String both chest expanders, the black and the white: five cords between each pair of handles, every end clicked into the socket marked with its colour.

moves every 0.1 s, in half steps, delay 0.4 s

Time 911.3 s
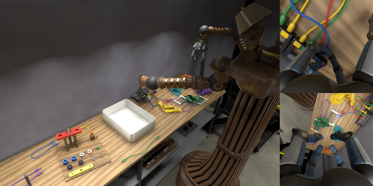C532 R644664673500600500459500591044t500468678i531500679m500531678r468500679e742610705 L523781662508599508570500428163t500648655i508498676m500466632r494501676e533668562

Li504500502r491499502
Li500501502r495500502
Li497502501r498500502
Li498502502
hold
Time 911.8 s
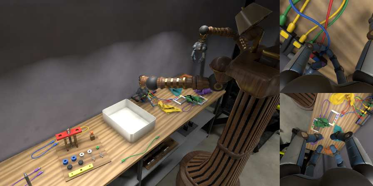C532 R644664673500600500459500591044t500468678i531500679m500531678r468500679e742610705 L523782662508599508570500429163t500648655i516498676m500466632r487500676e533668562

Lr501500500
Lr502500501
hold
hold
L504498497r499500500
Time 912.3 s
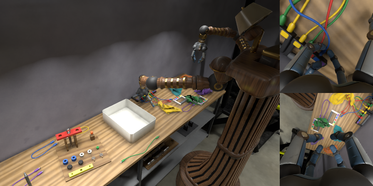C532 R644664673500600500459500591044t500468678i531500679m500531678r468500679e742610705 L523781662508599508570500429163t500648655i515499679m500466632r482500679e533668562

Lr498500499
Lr496500499
Lr498500500
Lr500500501
hold
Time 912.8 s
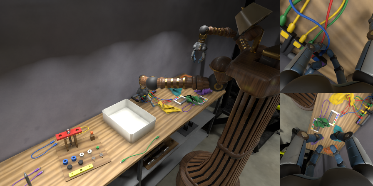C532 R644664673500600500459500591044t500468678i531500679m500531678r468500679e742610705 L523781662508599508570500429163t500648655i515500679m500466632r484500679e533668561

hold
Lr502500500
hold
Lr501500499
Lr500501499
Lr499500499
Lr499500500
L504498499496500503500r499500501
L504498499493498507500
L506500501491498509500
L506500501491500509500
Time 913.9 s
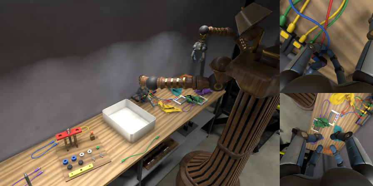C532 R644664673500600500459500591044t500468678i531500679m500531678r468500679e742610705 L523781662508599508570500429163t500648655i515500679m500466632r484500678e533668561

hold
hold
hold
L502500500i492501497r509500498
hold
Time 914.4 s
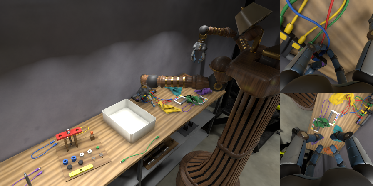C532 R644664673500600500459500591044t500468678i531500679m500531678r468500679e742610705 L523782662502600502571500429163t500648655i514499678m500466632r483500679e534666566

Lr510500497
Li493500497r510500496
Li489500495r513499494
Lr514499493
Li487500494r516499490
